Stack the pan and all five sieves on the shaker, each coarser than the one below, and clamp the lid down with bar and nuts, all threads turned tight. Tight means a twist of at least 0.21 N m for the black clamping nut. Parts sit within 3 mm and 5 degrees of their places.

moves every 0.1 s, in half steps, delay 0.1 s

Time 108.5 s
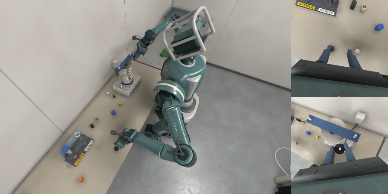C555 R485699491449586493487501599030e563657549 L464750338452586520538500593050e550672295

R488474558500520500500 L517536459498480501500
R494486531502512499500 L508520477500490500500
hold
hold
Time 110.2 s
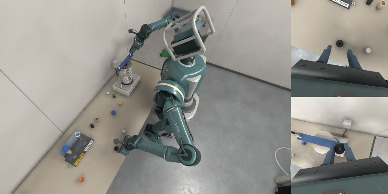C555 R478696501449586500500500600030e563656549 L467757330450586514526500597050e556674297

R493502499
R495506498
R497510499
R500512500
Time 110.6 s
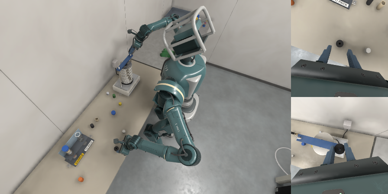C555 R476697501449586500500500600030e562656548 L467757330450586514526500597050e556674297

R500510500
R500510500
R500512500
R500512500
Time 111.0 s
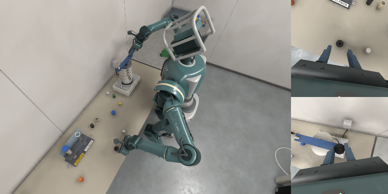C555 R476699501449586500500500600030e562657548 L467757330450586514526500597050e556674297

R500510500
R500510500
R500510500
R500500500
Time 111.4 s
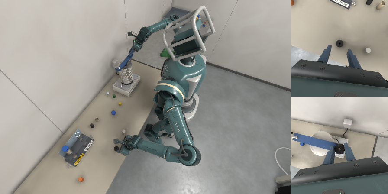C555 R476701501449586500500500600030e562658549 L467757330450586514526500597050e556674297

R500500500500500500500
hold
hold
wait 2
R500500500500500500514
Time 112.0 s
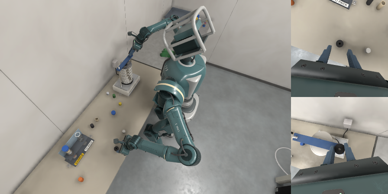C555 R476701501449586500500500600030e562658549 L467757330450586514526500597050e556674297

hold
hold
hold
hold
R500500500500502496500 L494512501
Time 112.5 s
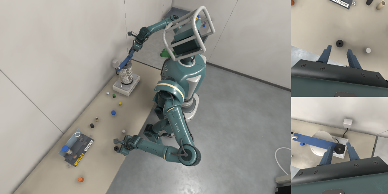C555 R476701501449586500500500600044e562658549 L467757330450586514526500597050e556674297

R501496502499504489500 L482530505
R500494500498508483500 L471548509
R499492503498512476500 L465560512
R501490502497514472500 L469556510
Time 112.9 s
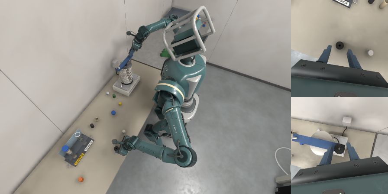C555 R476700501455589500504501600044e559657548 L464763331450586514526500597050e550679296

R503488501496514471500 L476544506500500500460
R503488501497514470500 L486526503500500500460
R503488501497514470500 L495510503500500500460
R502488499496514471500 L500502500500500500460
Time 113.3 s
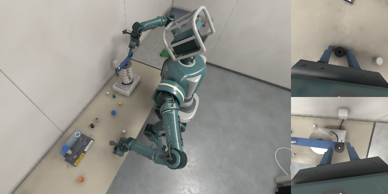C555 R476698501475597501514502599044e551653543 L458772333450586514526500596042e542685296

R504488498497514472500 L500498500500500500467
R502490499498512476500
R503494501500508482500 L500500500
R501496502499504489500
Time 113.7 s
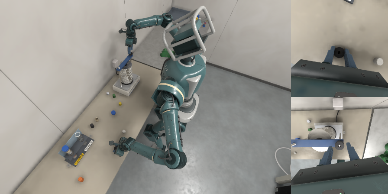C555 R477695501495600500524501597044e544650538 L458772333450586514526500596031e542685296

hold
R500500500 L500484500
L500460500
L499438507
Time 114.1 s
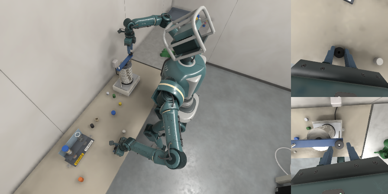C555 R477695501500600500526500597044e542650537 L458771333450586514526500596031e542685296

L495426516500502500500e515476499
L487428534500504500500e502490499
L481438553500506500500
L472444571500510500500
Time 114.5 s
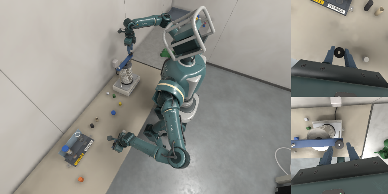C555 R477695501500600500526500597044e542650537 L458759335450586514527500596031e545680295

L470448584500512500500
L468450589500512500500
L468450589500510500500
L467448590501510502500
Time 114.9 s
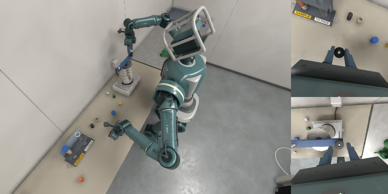C555 R477695501500600500526500597044e542650537 L451745353452586518535500594031e532680295

L469448591501512502500
L472450592500512500500
L475450593500512500500
L480448594502514499500
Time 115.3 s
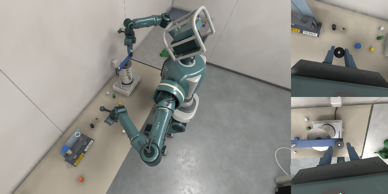C555 R477695501500600500526500597044e542650537 L445734373453586522543500590031e511676298

L488450592502514499500
L494450594501514502500
L499452596501514502500e423456559
L506452596500514500500
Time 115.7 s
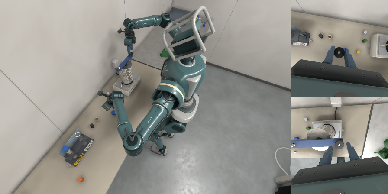C555 R477695501500600500526500597044e542650537 L442723393456586527551500586031e492670308

L511450596500514500500
L519454594502514499500
L523456594502514499500
L529458596500516500500
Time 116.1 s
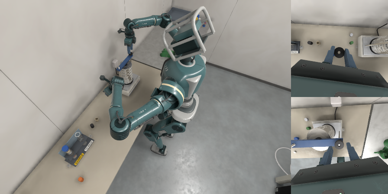C555 R477695501500600500526500597044e542650537 L444713413459586531560500580031e477660323

L535458595500516500500e461454580
L540458592501514502500e468454581
L542458591501514502500e474458582
L543462588502514499500e481464583
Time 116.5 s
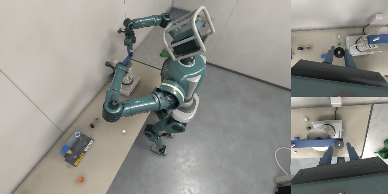C555 R477695501500600500526500597044e542650537 L451704433462586535568501573031e468650340

L543464584502514499500
L539468572502512499500
L528476553500510500500
L517486532500506500500
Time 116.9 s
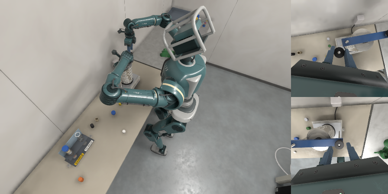C555 R477695501500600500526500597044e542650537 L460696451466586539575500566031e465643357

L505494513
hold
hold
hold
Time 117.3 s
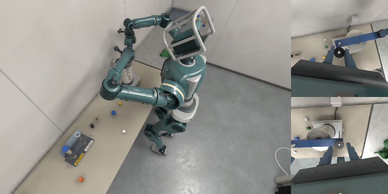C555 R477695501500600500526500597044e542650537 L462694455467586540577500564031e465642361

L498500501
L496500505
L493502508
L493502508
L493502508
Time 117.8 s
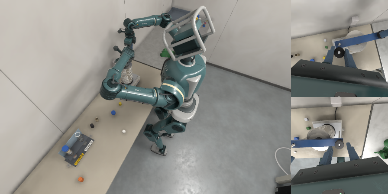C555 R477695501500600500526500597044e542650537 L461694456467586540577500564031e465642362

L492500506
L490500507
L493500508
L493502508
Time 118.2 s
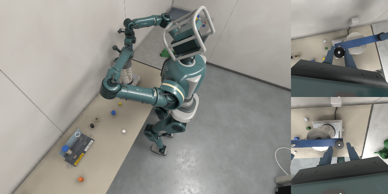C555 R477695501500600500526500597044e542650537 L459694458467586540577500564031e464643363

L493502508
L493500508
L493500508
L493502508
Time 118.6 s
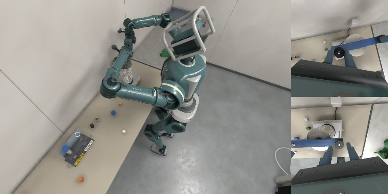C555 R477695501500600500526500597044e542650537 L458695460467586540577500564031e464643364

L492504506
L494506506
L497508504
L500510500
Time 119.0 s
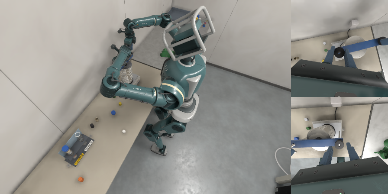C555 R477695501500600500526500597044e542650537 L457695461467586540577500564031e464644366

L502510499
L500512500
L500512500
L500512500
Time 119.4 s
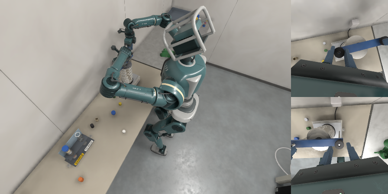C555 R477695501500600500526500597044e542650537 L456698461467586540577500564031e463645366

L500510500
L500510500
L500510500e500498500
L500510500e501498502
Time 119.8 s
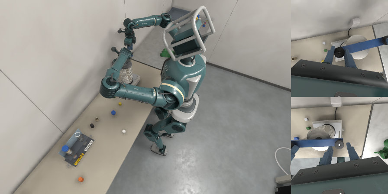C555 R477695501500600500526500597044e542650537 L456700461467586540577500564031e463646366

L502514499
L500500500
hold
hold
